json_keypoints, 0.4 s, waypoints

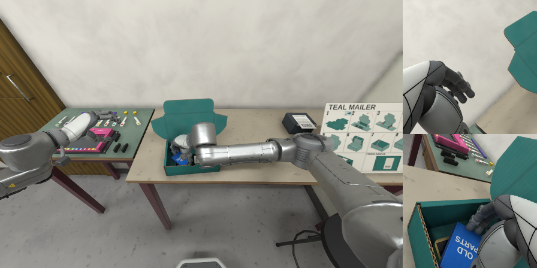R 547 67 898, 1 4 -100, 73 68 3, 74, tips 11 3 134, 24 91 135, 7 94 132, -11 87 131. L 581 330 1043, 56 -32 -77, -66 38 -64, 59, tips 12 -13 134, 25 -89 135, 7 -89 135, -11 -89 132. Base. Camera 135 -2 1425, 73 -3 -68, -5 -100 0
{"right": {"points": [546.3, 62.5, 1017.6, 512.9, 35.3, 896.2, 581.4, 99.4, 899.3], "thumb": [10.8, 2.8, 133.8], "index": [24.2, 91.2, 134.9], "middle": [6.9, 94.4, 131.9], "ring": [-11.3, 86.8, 131.4]}, "left": {"points": [514.1, 368.4, 1134.9, 554.5, 345.0, 1017.4, 607.3, 314.7, 1068.5], "thumb": [12.5, -13.1, 133.8], "index": [24.9, -88.5, 135.3], "middle": [6.5, -88.8, 135.1], "ring": [-11.3, -89.2, 131.5]}, "base": [0.0, 0.0, 0.000]}

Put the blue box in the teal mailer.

{"right": {"points": [548.7, 44.9, 1077.7, 506.3, 10.1, 957.7, 586.3, 84.7, 957.7], "thumb": [9.9, -3.5, 133.2], "index": [24.3, 105.1, 135.0], "middle": [6.9, 104.3, 134.1], "ring": [-11.4, 100.6, 131.4]}, "left": {"points": [515.1, 368.0, 1134.7, 555.0, 344.7, 1016.8, 608.6, 314.0, 1068.6], "thumb": [12.1, -12.7, 133.8], "index": [24.9, -88.2, 135.3], "middle": [6.6, -89.1, 135.1], "ring": [-11.4, -89.1, 131.5]}, "base": [-0.2, 0.1, 0.000]}
